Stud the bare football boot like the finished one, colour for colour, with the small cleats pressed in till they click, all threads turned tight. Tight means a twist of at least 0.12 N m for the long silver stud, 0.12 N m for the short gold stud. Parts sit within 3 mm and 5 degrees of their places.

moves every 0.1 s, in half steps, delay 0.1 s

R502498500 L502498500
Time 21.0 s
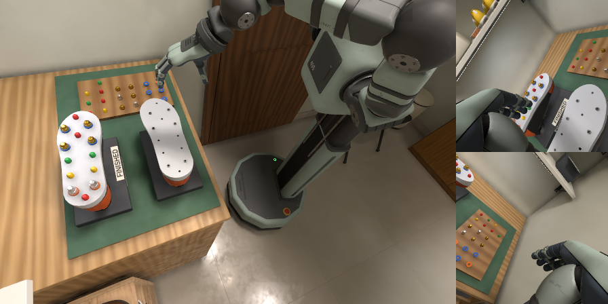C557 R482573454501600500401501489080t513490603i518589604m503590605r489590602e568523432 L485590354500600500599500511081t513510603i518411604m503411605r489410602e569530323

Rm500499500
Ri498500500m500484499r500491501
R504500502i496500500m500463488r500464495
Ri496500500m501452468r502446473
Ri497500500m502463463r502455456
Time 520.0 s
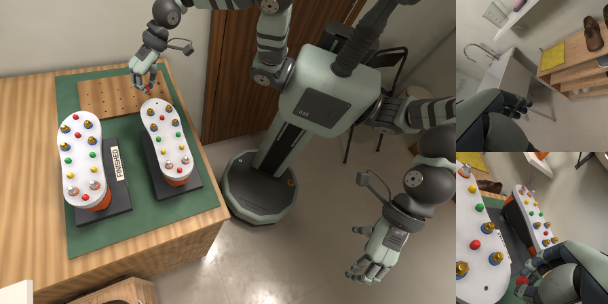C557 R459623377499600500433499426007t513530604i520551605m505549605r491535550e533549385 L586618269501600500537500593081t513510603i518411604m503411605r489410602e652558328

R510530499
R502524502
R502516502500500498500
R502506502
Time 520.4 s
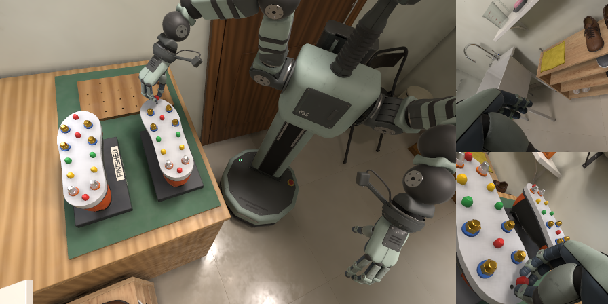C557 R462629376499600500433500426007t513530604i520551605m505549605r491535550e532550384 L586618269501600500537500593081t513510603i518411604m503411605r489410602e652558328

hold
hold
hold
hold
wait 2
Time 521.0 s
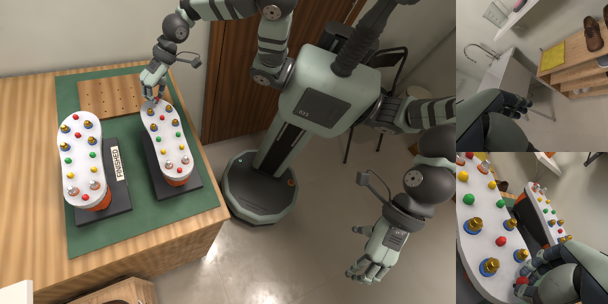C557 R462630376500600500433500426007t513530604i520551605m505549605r491535550e532550384 L586618269501600500537500593081t513510603i518411604m503411605r489410602e653558328

R500500502
hold
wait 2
R502502502
R502506504
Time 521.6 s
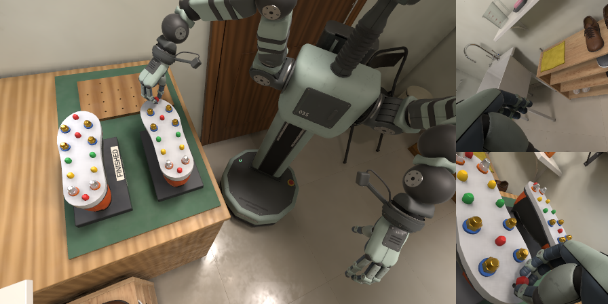C557 R462630376500600500433500426007t513530604i520551605m505549605r491535550e531551384 L586618269501600500537500593081t513510603i518411604m503411605r489410602e652558328

R502508504
R502508502
R502506502
R502506502
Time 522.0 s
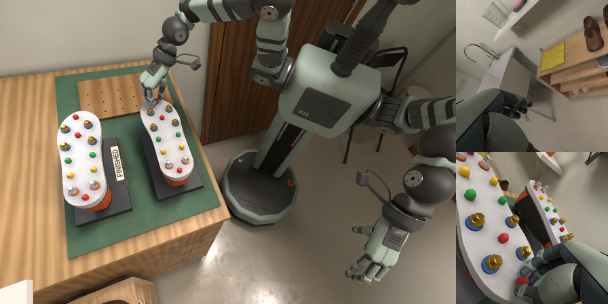C557 R462632377500600500433500426007t513530604i520551605m505549605r491535550e530551384 L586618269501600500537500593081t513510603i518411604m503411605r489410602e652558328

R502504502
hold
hold
R502500502t499504499m500497499
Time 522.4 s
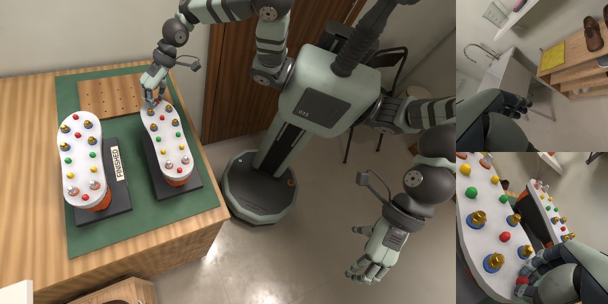C557 R462633377500600500433500426007t513530604i520551605m505549605r491535550e530551383 L586618269501600500537500593081t513510603i518411604m503411605r489410602e652558328

Rt500501500i500499500m500499500
Rt500499500i500501500m500501500
R502500502
Rt500499500i500501500m500501500
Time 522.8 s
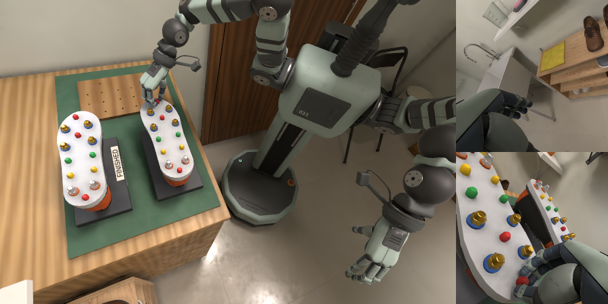C557 R462633377500600500433500426009t513529605i520552605m505550605r491535550e530551383 L586618269501600500537500593081t513510603i518411604m503411605r489410602e653558328

Rt500499500i500502500m500501500
Rt500497500i500503500m500503500
Rt500493500i500507500m500508500r500500502
R502494500i500505500r500499503
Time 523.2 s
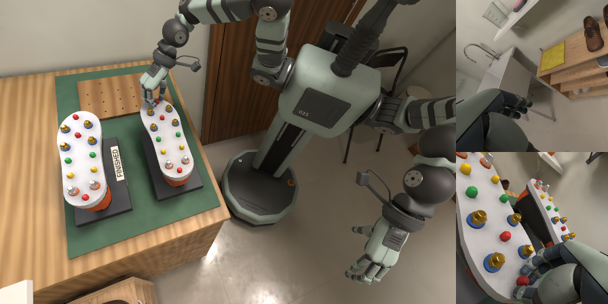C557 R462633377500600500433500426015t513526605i520555605m505553605r491535550e530551383 L586618269501600500537500593081t513510603i518411604m503411605r489410602e652558328

R502488502m500505500r500499504
R502478502i500500501r500499503
R502472502i500499500r500500503
R502468502
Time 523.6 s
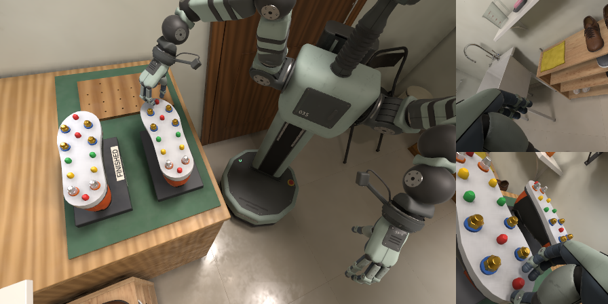C557 R462629377500600500433500426024t513521605i520558605m505558605r491534555e532550384 L586618269501600500537500593081t513510603i518411604m503411605r489410602e652558328

R502466502
R502478502
hold
R500498502
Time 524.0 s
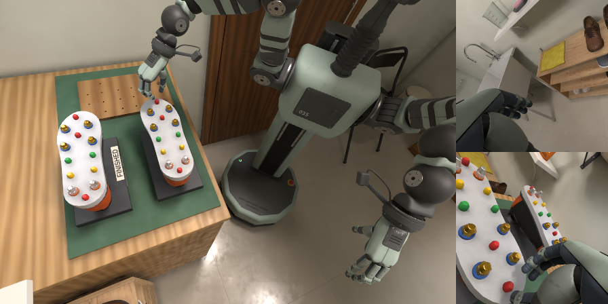C557 R462625377500600500433500426023t513521605i520557605m505558605r491534555e534549385 L586618269501600500537500593081t513510603i518411604m503411605r489410602e652558328

hold
Ri500501500
Rt513505500i501510501m500504501r500500501
Rt533520493i502530498m501519504r500500515
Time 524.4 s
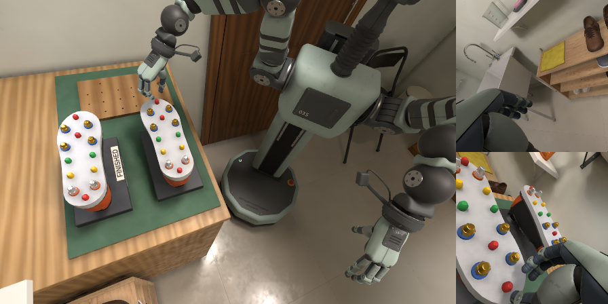C557 R461625377500600500433500426024t515522605i520559605m505558605r491534556e534549385 L586618269501600500537500593081t513510603i518411604m503411605r489410602e652558328

Rt542537480i502546489m500548497r498519539
Rt531549467i501551477m499559485r495562540
Rt504551461m498549479r494585513
Rt489536473m498525484r496570490
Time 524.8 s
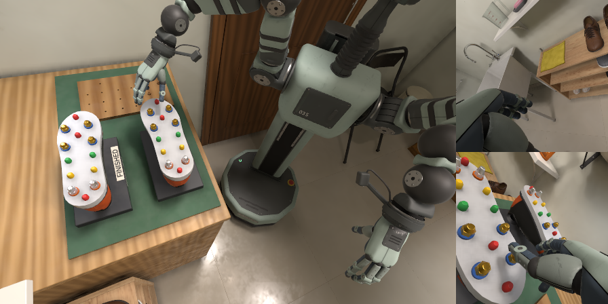C557 R461625377500600500433500426030t557576570i522616586m504622593r486601597e534549385 L586618269501600500537500593081t513510603i518411604m503411605r489410602e652558328

Rt491517487i500503498r499528488
Rt495502500i497494506m500498501r500505496
Rt498487509i492469521m499468516r501480511
Rt491475511i492442522m500427505r503440507
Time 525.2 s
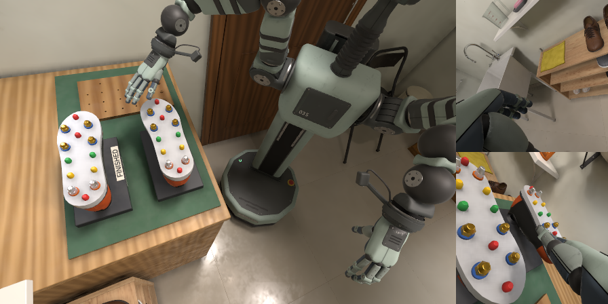C557 R461625377500600500433500426018t548584566i519610592m503618595r486612591e534549385 L586618269501600500537500593081t513510603i518411604m503411605r489410602e652558328

Rt481465507i495432513m501420476r506422478
Rt474463497i499453503m502444461r505441461
Rt480472496i501477498r503474462
Rt487486496i500493498
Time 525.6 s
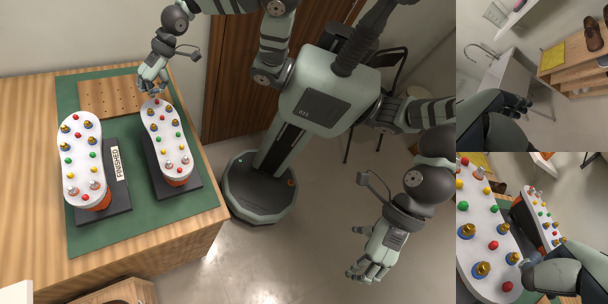C557 R461625377500600500433500426000t524544571i514546606m505538569r491535564e534549385 L586618269501600500537500593081t513510603i518411604m503411605r489410602e652558328

Rt494493498m501498494r500499494
Rt497498498i500496499m501500496r500500496
Rt499498499m500500497e502498504
Rt499499499i500499500e507492517
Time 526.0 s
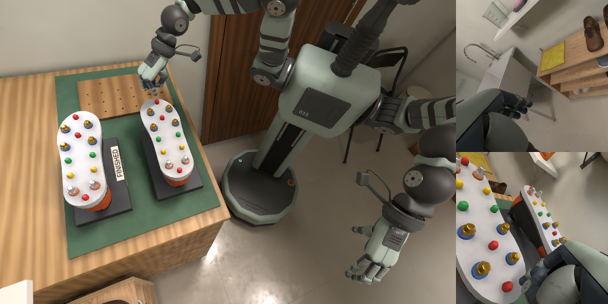C557 R461625377500600500433500426000t518537568i514541605m505537563r491534556e534549386 L586618269501600500537500593081t513510603i518411604m503411605r489410602e652558328

R504498500i500499500e508490525
R507496491498496502500
R510494481494494504500e505500494
R517494466492494505500e506508471
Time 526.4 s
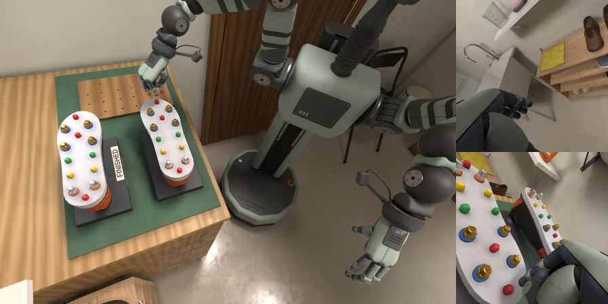C557 R462624374498600498435498424000t518537568i514540604m505537563r491534556e536548389 L586617269501600500537500593081t513510603i518411604m503411605r489410602e652558328

R522496454490494503500e509512463
R531498433488492503500e521512464
R539498414488492503500
R544498406490492503500
